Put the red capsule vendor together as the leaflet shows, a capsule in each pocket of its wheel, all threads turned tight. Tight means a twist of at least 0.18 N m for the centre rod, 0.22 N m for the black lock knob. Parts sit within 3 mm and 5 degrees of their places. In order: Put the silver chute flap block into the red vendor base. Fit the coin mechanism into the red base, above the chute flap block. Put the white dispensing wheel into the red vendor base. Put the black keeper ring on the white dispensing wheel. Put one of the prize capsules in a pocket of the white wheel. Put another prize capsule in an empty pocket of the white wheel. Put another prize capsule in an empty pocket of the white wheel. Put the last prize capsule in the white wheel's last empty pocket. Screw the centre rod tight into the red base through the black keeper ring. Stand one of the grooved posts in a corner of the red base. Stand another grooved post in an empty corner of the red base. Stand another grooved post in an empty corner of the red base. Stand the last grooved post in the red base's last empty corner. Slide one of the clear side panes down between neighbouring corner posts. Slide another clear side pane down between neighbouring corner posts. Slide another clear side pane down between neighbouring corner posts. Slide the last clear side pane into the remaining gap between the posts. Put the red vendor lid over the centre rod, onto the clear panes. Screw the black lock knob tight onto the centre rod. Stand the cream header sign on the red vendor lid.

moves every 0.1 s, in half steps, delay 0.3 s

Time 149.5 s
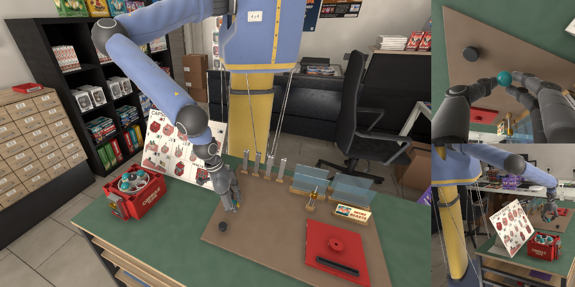C534 R510644373531595498507499600020t500479676i515525679m485517676e411512439

R410504502495494550500t500508497m500501500e549484463
R414508502497496544500i500488496
R420516504498496535500i500486495
R435520504498498525500i500485495
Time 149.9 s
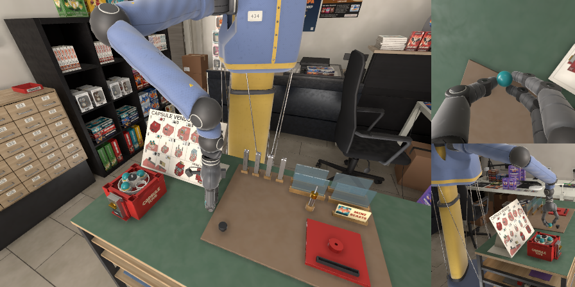C534 R489645373492600494500507600020t500479676i515525679m485517676e418503431

R453522502498500513500
R472522503500500507500
R488518504
R499512502
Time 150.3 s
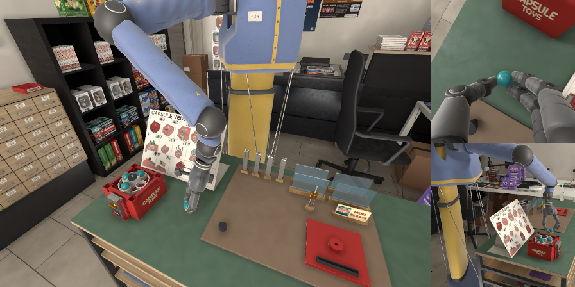C534 R470648374469595491496508600020t500479676i515525679m485517676e423503428

R502504501499500502500
hold
R503498502
hold
